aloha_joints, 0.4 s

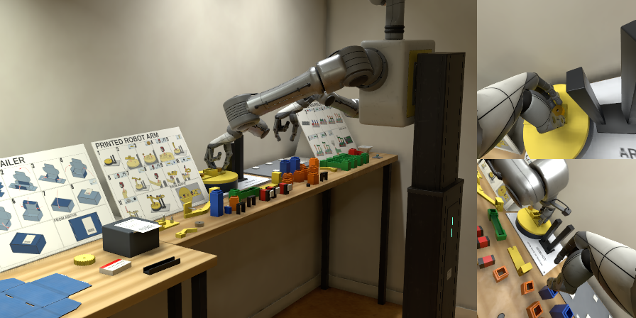R joints 39 42 -54 134 29 -86 54, 529 -87 192, 0 0 -100, 89 45 0, 20, tips 14 25 134, 17 76 135, 7 47 80, -11 43 71. L joints 59 36 -79 95 28 -82 105, 701 127 89, 1 -1 -100, -91 -42 0, 22, tips 16 -32 134, 26 -70 135, 6 -70 135, -11 -43 69. Torso joints 804. Base. Camera -758 2058 604, 57 -80 -20, -82 -58 0
[1.028, 0.636, -1.384, 1.653, 0.496, -1.423, 1.828, 0.21, 0.016, -0.032, 0.134, 0.026, -0.070, 0.135, 0.006, -0.070, 0.135, -0.011, -0.043, 0.069, 0.676, 0.736, -0.935, 2.340, 0.513, -1.504, 0.938, 0.19, 0.014, 0.025, 0.134, 0.017, 0.076, 0.135, 0.007, 0.047, 0.080, -0.011, 0.043, 0.071, 0.804, 0.000, 0.000, 0.000]

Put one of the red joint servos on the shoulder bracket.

[1.044, 0.732, -1.445, 1.700, 0.485, -1.146, 1.562, 0.03, 0.017, -0.049, 0.129, 0.024, -0.062, 0.134, 0.007, -0.063, 0.132, -0.011, -0.044, 0.065, 0.674, 0.736, -0.935, 2.338, 0.511, -1.501, 0.937, 0.19, 0.014, 0.025, 0.134, 0.017, 0.076, 0.135, 0.007, 0.047, 0.080, -0.011, 0.043, 0.070, 0.804, 0.000, 0.000, 0.000]
